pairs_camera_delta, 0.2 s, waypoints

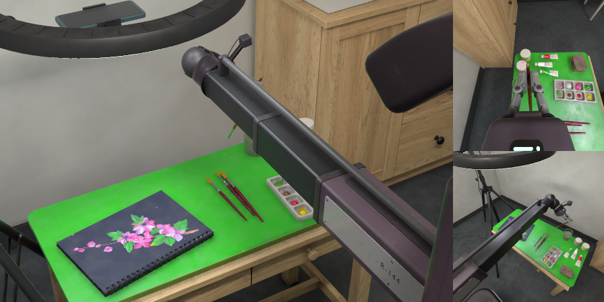R 73 -170 1759, 72 18 67, 52 49 -70, 5. Camera 1690, -1 -82 -57

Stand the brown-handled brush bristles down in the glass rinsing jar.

position x=+20 y=-40 z=+15 rotation rx=+4.1 ry=+4.0 rz=-5.7 grip=-5
